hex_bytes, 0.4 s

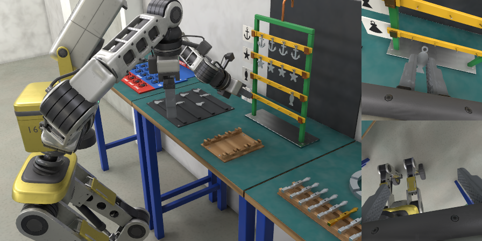R -45 411 889, 0 100 0, 4 0 -100, 110. L 199 599 1331, 68 59 43, 53 -1 -85, 16. Base. Camera 1530, -2 46 89, 100 5 0

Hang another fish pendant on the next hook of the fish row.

800800800800800800000984B6086D7E0AF183EE77800800800
